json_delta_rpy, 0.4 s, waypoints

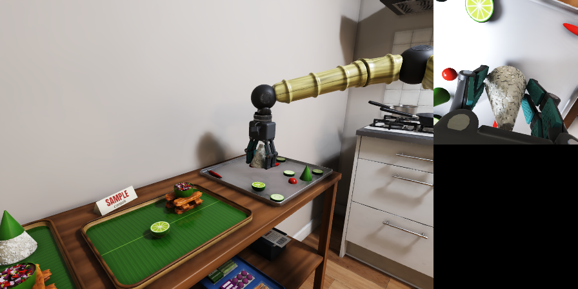R 771 -431 908, 0 0 -100, 96 -28 0, 70. Camera 490 369 1195, 49 -83 -26, -86 -50 0

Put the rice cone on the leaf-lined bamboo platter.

{"arm": {"position": {"x": 14.0, "y": 42.6, "z": 35.1}, "rotation": {"roll": -0.1, "pitch": 0.0, "yaw": 0.0}, "grip": 0.62}}
